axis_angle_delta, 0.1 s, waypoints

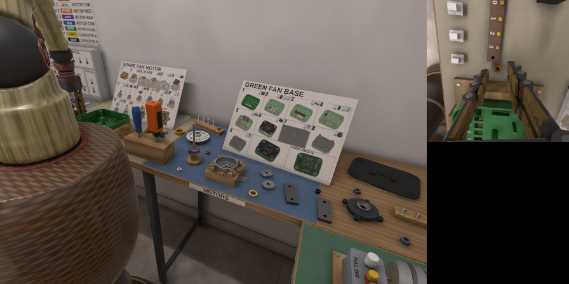R 500 461 60, 0 0 -100, 100 4 0, 32. Base. Camera -242 -489 484, 83 28 -48, 33 -94 3

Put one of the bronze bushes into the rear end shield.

position: 0.0 0.0 -2.0; rotation: -0.42 -0.86 0.28 0.3
base: 0.1 0.0 0.0
